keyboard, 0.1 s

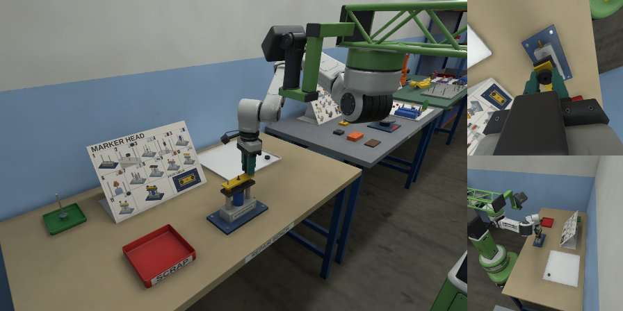R 54 502 880, 0 100 0, 46 0 -89, 27. Base. Camera 1484, 0 45 89, 100 0 0

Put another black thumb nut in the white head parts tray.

> r7 w1 x27
